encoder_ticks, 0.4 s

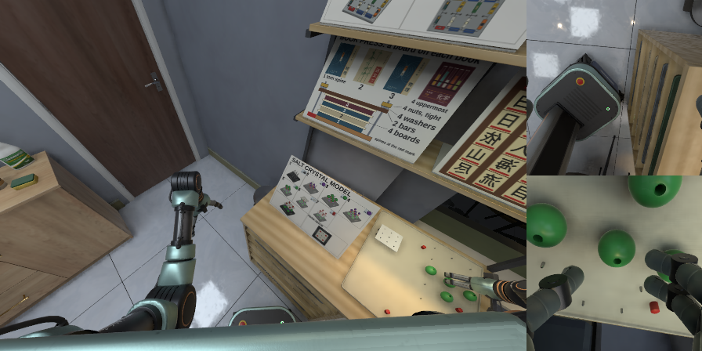R joints -27 61 45 110 -35 -136, 231 -762 842, 32 -12 -94, 34 94 0, 48, tips 0 -33 146, 12 32 147, -12 32 147. L joints 13 -4 100 -5 -113 136, 474 213 966, 0 0 -100, 73 -68 0, 126, tips 0 75 145, 12 -74 147, -12 -74 147. Torso joints 861. Base. Camera 130 -6 1619, 65 -3 -76, -4 -100 0
1738,2747,2565,3295,1646,503,48,0,-33,146,12,32,147,-12,32,147,2196,1998,3185,1997,763,3598,126,0,75,145,12,-74,147,-12,-74,147,861,0,0,2048

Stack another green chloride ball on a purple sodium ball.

1858,2684,2447,3242,1614,423,40,0,-27,145,12,28,146,-12,27,146,2196,1998,3184,1997,763,3598,126,0,75,145,12,-74,147,-12,-74,147,861,0,0,2048
